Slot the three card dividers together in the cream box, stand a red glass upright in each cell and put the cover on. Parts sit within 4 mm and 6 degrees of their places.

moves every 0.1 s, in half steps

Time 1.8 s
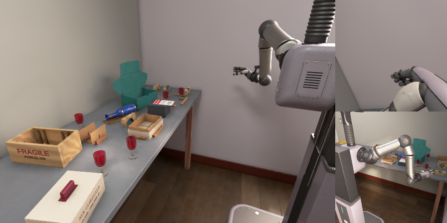C524 R613567564406505533531477592081t513490603i518589604m503590605r489590602e631503513

R499498498t500501500i500499500m500499500r500499500
R498498497501498497500t500509501i500491501m500491500r500491500
R496500493501496495500t500511501i500486501m500488500r500488500
R495502487503490489500t500514501i500486501m500488500r500489500
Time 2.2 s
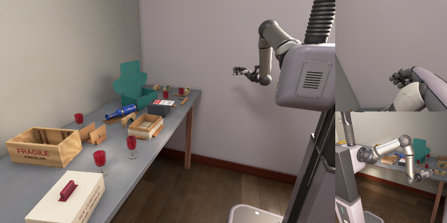C524 R613567563405506532530476592068t513499604i518578605m503580605r489580602e631503513

R491506480505484481500t500512500i500488500m500488500r500488500
R487508473507476473500t500512500i500489500m500488500r500488500
R484510468509472467500t500512500i500490500m500488500r500488500
R480512465509468464500t500512500i500488500m500488500r500488500
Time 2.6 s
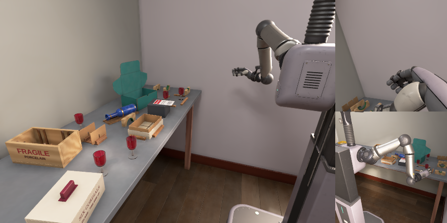C524 R611569559404518521515469594040t513513605i518564606m503566605r490566602e627503513

R479512464511466463500t500510500i500494500m500489500r500489500
R479512464510466462500t500505500i500494500m500495500r500495500
R479512464510466462500t500503500m500496500r500496500e472492491
R479512464510466462500t500503499i500496499e475488489
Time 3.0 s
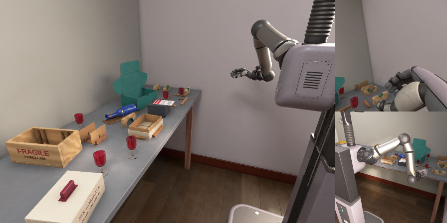C524 R608572553407537505491464593025t513520605i518557606m503558605r490558602e621503512

R481512463510466462500t501514496i500491497m500494498e472488488
R481512463510466462500t500504499i500497499m500498499
R478512462510466462500t501510498i500495499m500497499
R476514463510468462500t499494502i500505502m500502501
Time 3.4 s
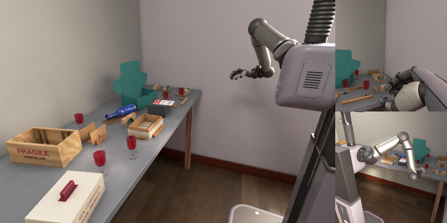C524 R605574547417555492466463587011t513530603i518551604m503554604r490557602e616501510

R476512463510468462500
R477512460510466462500
R477512460510466462500
R477514460510466462500
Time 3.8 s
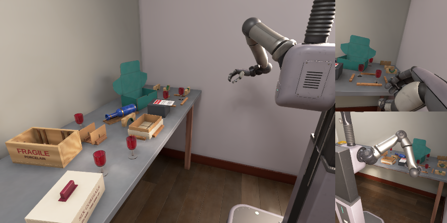C524 R602577541433572482444468577021t512523604i518556606m503556605r490557602e606501506

R475514461510466462500
R475514461510466462500
R475514461510466462500
R478514462509468464500
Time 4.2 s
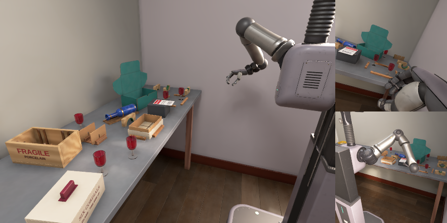C524 R599580535453585476426477563021t512523604i518556606m503556605r490557602e596501500

R479512464509470467500
R482510469507476473500
R486506476506482478500
R491504484504488486500
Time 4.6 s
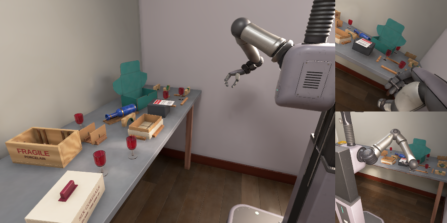C524 R597582531470592474416487552021t512523604i518556606m503556605r490557602e588502494

hold
hold
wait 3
R500496496
hold
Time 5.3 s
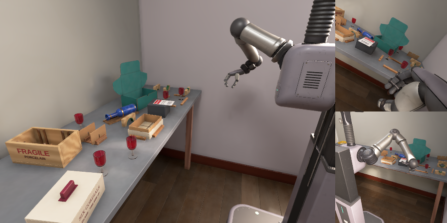C524 R597582530472592474414488550021t512523604i518556606m503556605r490557602e587502492

hold
hold
hold
B501498501
B504494504
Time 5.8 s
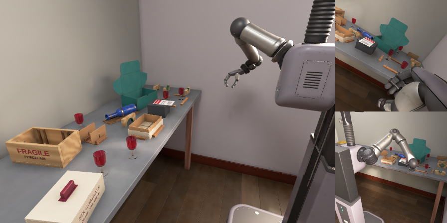C524 R597582530472592474414488550021t512523604i518556606m503556605r490557602e587502492

B509487508
B515480513
B519473517
B524467521
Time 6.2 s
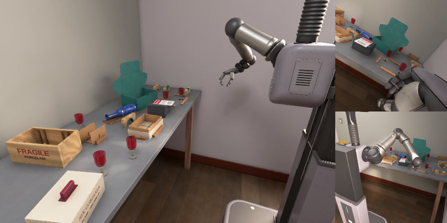C524 R590582539473592473412488547021t512523604i518556606m503556605r490557602e582502500

B528462524
B532457528
B535453531
B538449534
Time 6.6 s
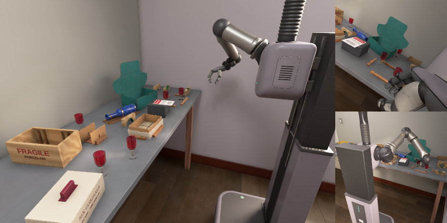C524 R574582557475592471409488540021t512523604i518556606m503556605r490557602e571502516

B540446536
B542443537
B544441539
B546439540
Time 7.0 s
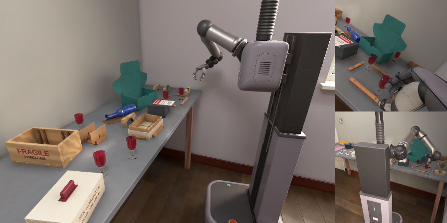C524 R555582576478592468406488531021t512523604i518556606m503556605r490557602e553502537

B546439540
B545440539
B544441539
B543442538
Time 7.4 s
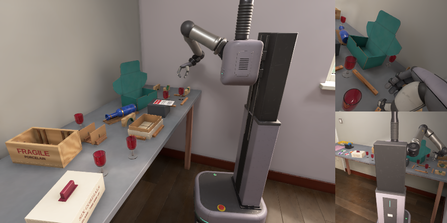C524 R526582599482592466402488519021t512523604i518556606m503556605r490557602e532502558

B541445536
B539448534
B536452532
B532456529
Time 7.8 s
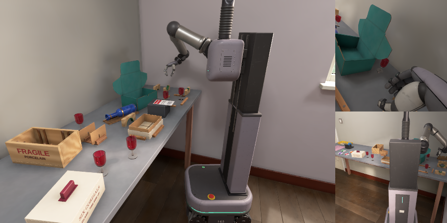C524 R502582613486592464401488509021t512523604i518556606m503556605r490557602e512501573

B528461525
B524466521
B520472518
B516479514
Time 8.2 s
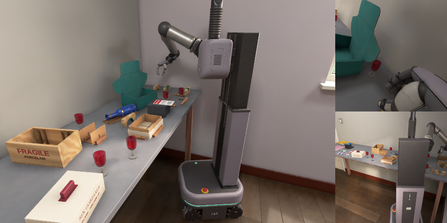C524 R487582621488592463401488503021t512523604i518556606m503556605r490557602e498501583

B511486510
B506492505
hold
hold
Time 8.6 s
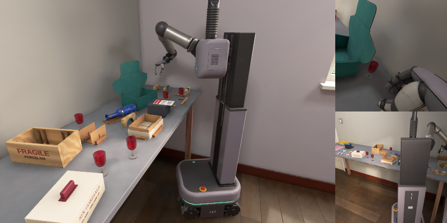C524 R483582623488592463401488502021t512523604i518556606m503556605r490557602e493501585

hold
hold
hold
R491500505
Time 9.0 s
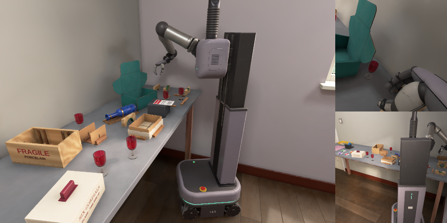C524 R484582623488592463401488502021t512523604i518556606m503556605r490557602e494502585

R481500511502500499500
R461504525504500500500
R441506541506500499500
R418510557509500499500
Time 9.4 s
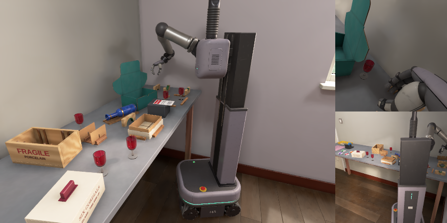C524 R478583627489593465401489502021t512523604i518556606m503556605r490557602e493503586

R401512569511500498500
R394514573511502498500
R394516573511502498500
R400520567509502499500
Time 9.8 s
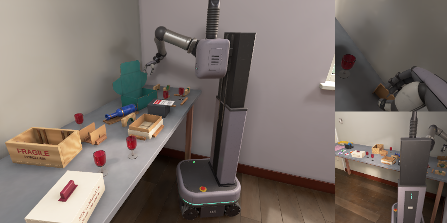C524 R461585639490595470400490501021t512523604i518556606m503556605r490557602e492508590

R408524560509500499500
R420530553509500499500
R431536545
R444544535505502501500
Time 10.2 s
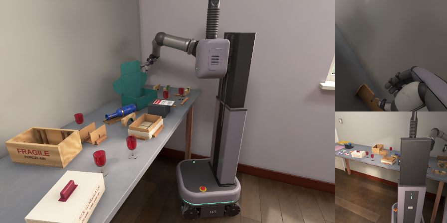C524 R449590647491596473400491500021t512523604i518556606m503556605r490557602e491517597

R457550525
R471548517503502501500
R481540511
R490524506
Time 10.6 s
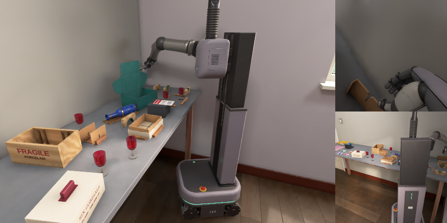C524 R443598651491596475400491501021t512523604i518556606m503556605r490557602e492525601

hold
R499502498
hold
hold
R503510498
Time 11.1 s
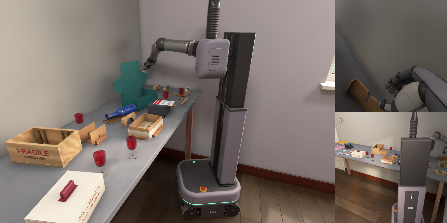C524 R443599651491596475400491501021t512523604i518556606m503556605r490557602e492526602

R506522499501498502500
R506538499
R506546499t501505500i500494500m500496500r500495500
R504546500t501506500m500495500
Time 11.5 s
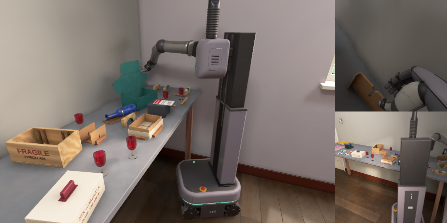C524 R444605651490596475400490500017t512525605i518554606m503554605r489554602e492529603

R503540498i500493499m500495500r500494500
R502526499t500505500i500493499m500495500r500494500
R502514499t500504500i500494500m500495500r500494500
Rt500504500i500495500m500495500r500494500
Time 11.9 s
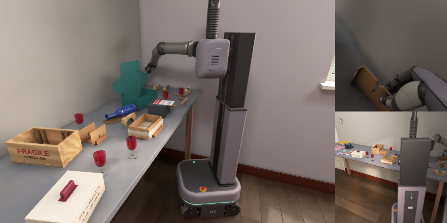C524 R444609651490596475400490500006t513530605i518547605m503549605r489548603e493533604

Rt500505500i500495500m500495500r500494500
Rt499500500i500499500m500495500
Rt500504498i500496498m500500499r500495499
Rt500508497i499493497m500500499
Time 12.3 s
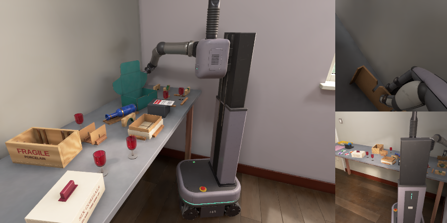C524 R444609651490596475401490500002t513530605i518544606m503544605r489541602e493533604

Rt501513495i499494497m500500498
R501498497i499495497m500499499
R502488496i500496498
R502476496t501512496i500495497
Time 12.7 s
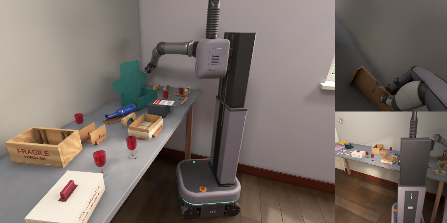C524 R444609651490596475400490501000t513531604i517543606m503544604r489540602e493533604

R505448493i500495497r501498499
R507422492
R516396484
R530382476500504500500
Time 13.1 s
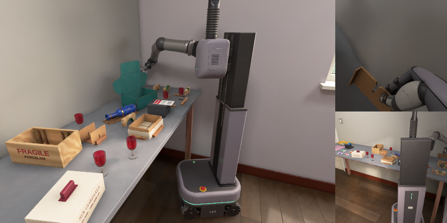C524 R445597650490596475401490501000t513531605i518543606m503544604r490541602e492526601

R554390462500510500500e492404435
R581408448500516500500
R603438438500522500500
R617464430500526500500
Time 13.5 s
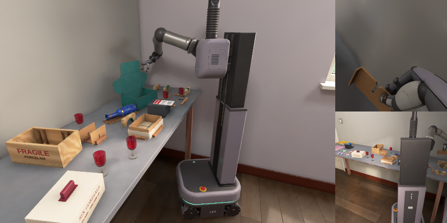C524 R457584642488596476401489509000t513531605i518543606m503544604r490541602e491510590

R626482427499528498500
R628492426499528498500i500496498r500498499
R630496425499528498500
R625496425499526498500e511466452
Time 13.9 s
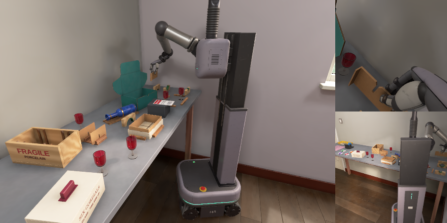C524 R476582631484596478404490525000t513531605i518543606m503544604r489541602e493501580

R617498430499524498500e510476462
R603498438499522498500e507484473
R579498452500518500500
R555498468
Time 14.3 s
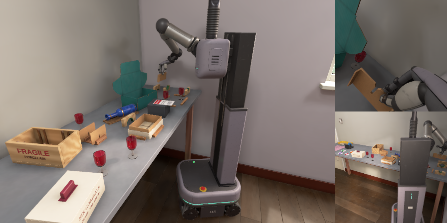C524 R491582622482596480407490536000t513531604i518542605m503544604r489541602e494497575

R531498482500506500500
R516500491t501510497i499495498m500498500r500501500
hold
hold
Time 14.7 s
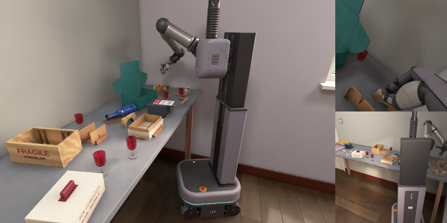C524 R494582621481596481408490537000t512535604i517541605m503542604r490540602e495497575

Rt502510497i500494498m500498500
hold
R499500498
R499506498497500502500t502504498i499500499m500502500r500504500
R497518499493500504500t501495500i500508501m500508500r500510501
